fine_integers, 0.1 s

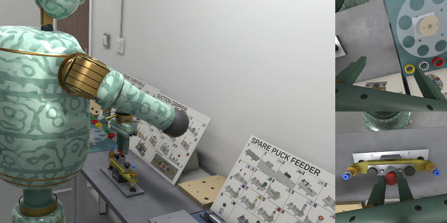R 326 -34 134, 0 1 -100, 1 100 1, 24. L 436 242 147, 0 0 -100, 63 78 0, 100. Base. Camera -520 -1181 741, 65 70 -30, 75 -66 7
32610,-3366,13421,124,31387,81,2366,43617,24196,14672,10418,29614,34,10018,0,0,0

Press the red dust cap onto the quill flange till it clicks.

32500,-3327,12973,122,31384,84,1405,43611,24198,14663,10418,29613,34,10019,-4,-1,0
